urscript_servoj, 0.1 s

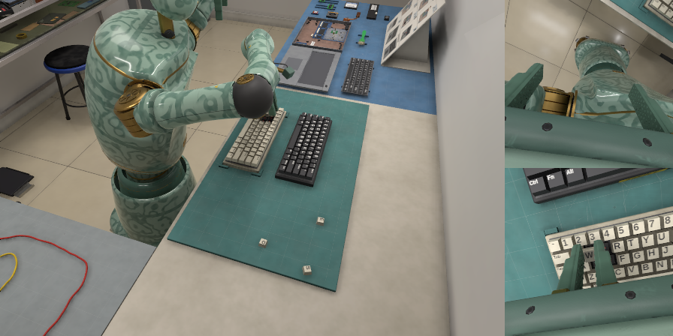R joints 131 18 -94 116 -121 108 -102, 479 -33 63, 25 -6 -97, -26 -96 -1, 15. L joints 157 43 -69 118 -89 146 -144, 301 176 292, 0 0 -100, 0 -100 0, 110. Torso joints 129. Base. Camera 479 -936 697, -5 71 -70, 100 7 0
servoj([2.2783, 0.3084, -1.6437, 2.0251, -2.1033, 1.8880, -1.7762]) # right
rq_move(221) # right
servoj([2.7351, 0.7503, -1.2105, 2.0590, -1.5540, 2.5496, -2.5123]) # left
rq_move(0) # left
set_torso([0.129])
set_base([0.000, 0.000, 0.0000])

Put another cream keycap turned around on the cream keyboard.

servoj([2.2613, 0.3047, -1.6575, 2.0280, -2.1185, 1.8707, -1.7695]) # right
rq_move(230) # right
set_base([0.000, 0.000, -0.0001])
